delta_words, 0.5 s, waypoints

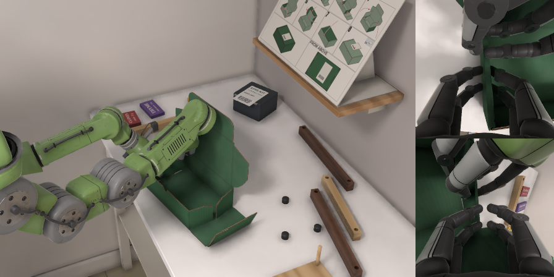R -98 1028 1352, -29 80 53, -48 -60 64, 6, tips 18 -10 145, 18 12 147, -18 11 147, -18 -13 147. L -141 1079 1321, 54 81 23, 52 -10 -85, 4, tips 19 11 145, 18 -9 144, -18 -9 145, -18 13 144. Base. Camera 1125, 0 59 81, 100 0 0

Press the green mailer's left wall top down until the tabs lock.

R left 1 down 27 tipnear 1 open 34t496466507i500499500m500500500r500482505 L right 1 near 1 tipaway 0 close 4t500496498i499501499m499500500r500503500 B500500500
